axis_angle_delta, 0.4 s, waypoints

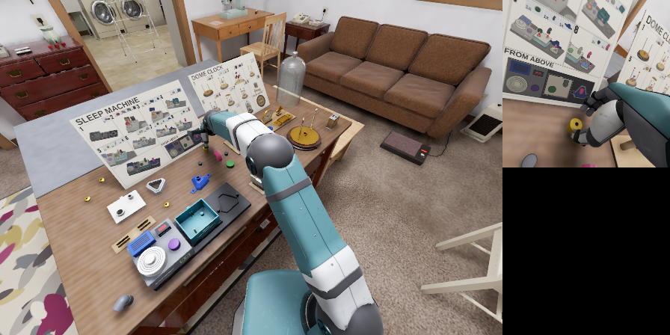R 647 472 49, -7 19 -98, 93 37 0, 39, tips 15 20 124, 24 73 125, 6 74 125. Base. Head 7 50. Camera 17 182 653, 64 8 -76, 12 -99 0

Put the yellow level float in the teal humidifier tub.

position: -0.3 0.3 -2.2; gripper: 3.9; thumb: 0.0 0.0 0.0; index: 0.0 0.0 0.0; middle: 0.0 0.0 0.0
base: 0.0 0.0 0.0
head: 0.1 0.0
